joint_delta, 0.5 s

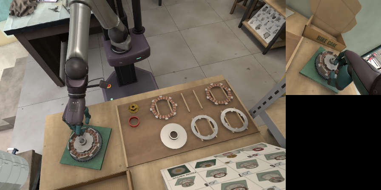R joints 48 23 27 92 -26 21 19, 599 -252 75, 16 -7 -98, 89 -43 17, 12, tips 17 28 107, 17 66 108, 6 43 74, -10 42 64, -21 39 58. Torso joints 476. Camera 911 -68 689, -53 11 -84, 29 95 -6

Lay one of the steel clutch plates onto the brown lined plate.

R426482552468477621552503t500498500i500503500m500500500r500498501l500500501
